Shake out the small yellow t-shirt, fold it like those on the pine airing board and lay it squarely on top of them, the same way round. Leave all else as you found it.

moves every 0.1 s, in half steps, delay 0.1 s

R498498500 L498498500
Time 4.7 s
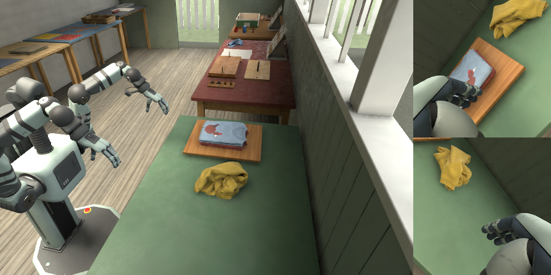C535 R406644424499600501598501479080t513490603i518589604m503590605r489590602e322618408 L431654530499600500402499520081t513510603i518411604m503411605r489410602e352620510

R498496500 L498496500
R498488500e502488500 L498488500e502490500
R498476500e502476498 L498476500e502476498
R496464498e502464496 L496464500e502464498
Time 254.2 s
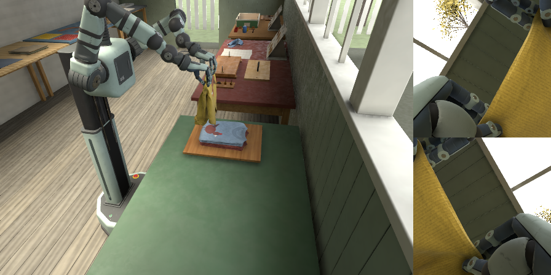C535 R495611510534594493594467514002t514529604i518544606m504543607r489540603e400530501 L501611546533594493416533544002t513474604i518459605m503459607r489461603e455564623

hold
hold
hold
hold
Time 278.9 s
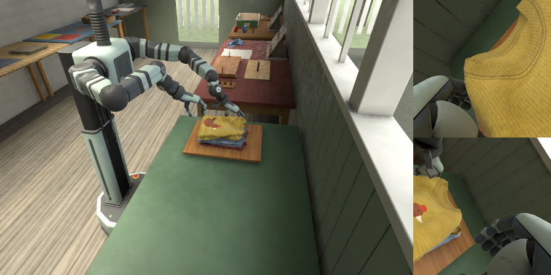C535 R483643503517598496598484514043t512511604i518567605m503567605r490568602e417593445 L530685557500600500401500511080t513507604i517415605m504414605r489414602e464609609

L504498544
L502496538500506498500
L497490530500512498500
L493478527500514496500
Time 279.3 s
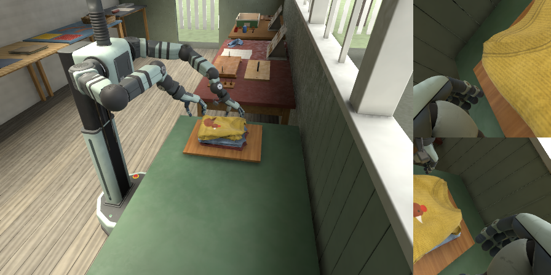C535 R483643503517598496598484514043t512511604i518567605m503567605r490568602e417593445 L531685566501600500401501513080t513507604i517415605m504414605r489414602e463608616

L488468523498514496500
L482460524500516496500e489488547
L478452522500518496500e485484554
L476448523500518496500e485476550
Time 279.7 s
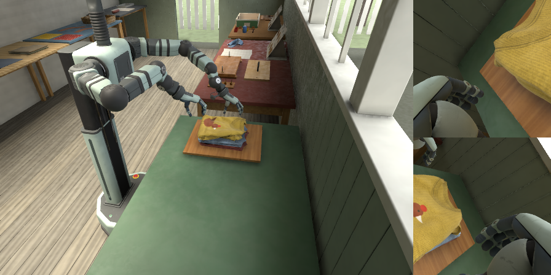C535 R483643503517598496598484514043t512511604i518567605m503567605r490568602e417593445 L529679572503600499403504524080t513507604i517415605m504414605r489414602e461604627

L474448523500520496500e483472548
L472452521500520496500
L474454521499518494500
L474458521499518494500
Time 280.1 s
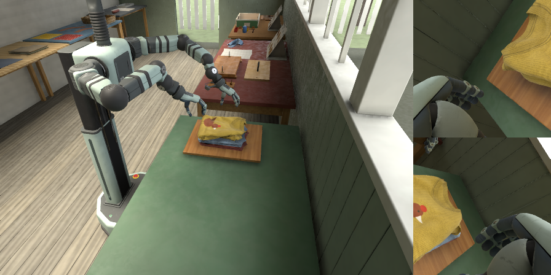C535 R483643503517598496598484514043t512511604i518567605m503567605r490568602e417593445 L524668576507600498408507538080t513507604i517415605m504414605r489414602e457599638

L472458523501518494500
L472460521502516496500
L472462519502516496500
L472462517502516496500
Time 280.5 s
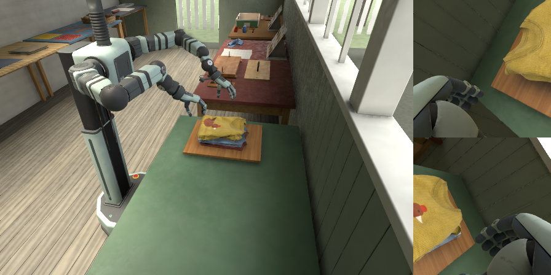C535 R483643503517598496598484514043t512511604i518567605m503567605r490568602e417593445 L519659581511599497414511549080t513507604i517415605m504414605r489414602e452594648

L472464517501516494500
L472468517502514496500
L473470515502512496500
L475472513502512496500
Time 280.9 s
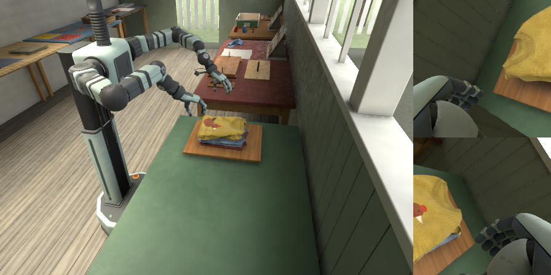C535 R483643503517598496598484514043t512511604i518567605m503567605r490568602e417593445 L513652585514599496420513559080t513507604i517415605m504414605r489414602e446592655

L477476510502510498500
L479478508502508498500
L482482506500508498500
L488488503
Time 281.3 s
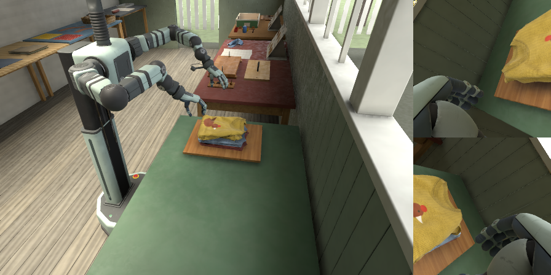C535 R483643503517598496598484514043t512511604i518567605m503567605r490568602e417593445 L509647587516599496426515565080t513507604i517415605m504414605r489414602e441590659

hold
hold
hold
hold
hold
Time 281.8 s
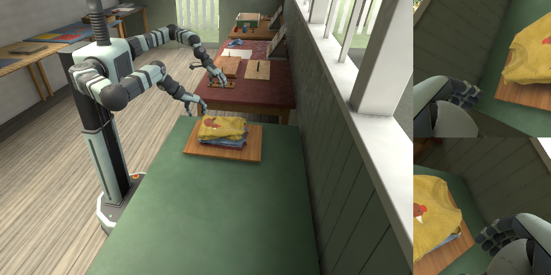C535 R483643503517598496598484514043t512511604i518567605m503567605r490568602e417593445 L507646588517599496427515567080t513507604i517415605m504414605r489414602e440590660

hold
L498500498
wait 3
R493496495500498500500t500497500i500503500m500503500r500503500 L494494503502502498500t500503499i500497499m500497500r500497500
R489492487500496500500t500493500i500507500m500507500r500507500 L490488505502504498500t500504499i500496499m500496500r500496500
R486486483500494500500t500490500i500510500m500510500r500510500 L487484507500504500500
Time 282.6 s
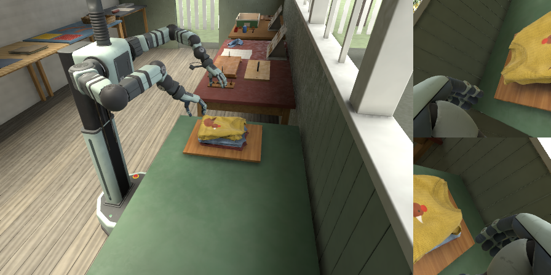C535 R482643503517598496598484514044t512511604i518568605m503568605r490569602e417593445 L507646588517598496428515567080t513507604i517414605m504414605r489413602e440590660

R484484482500492500500t500489500i500511500m500511500r500511500 L485482508500504500500
R484484478498490500500t500488500i500509500m500511500r500511500 L485480510502506500500
R483484476498490500500t501488499i500511499m500511500r500510500 L485480510502506500500
R481482474498490500500t501491499i500509499m500509500r500509500 L485478512502506500500
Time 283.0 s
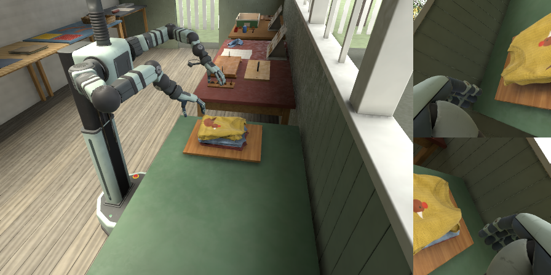C535 R480640499517598496597484520069t512499604i518580605m503580605r490581602e411593441 L505642590517598496430515570081t513511603i517411604m504411605r489410602e438589662

R481482472498490500500m500506500 L483476512500506500500
R481482474498490500500 L483478510500506500500
R481484476498492500500 L483478510502506500500
R484484478500492500500 L485480510502506500500
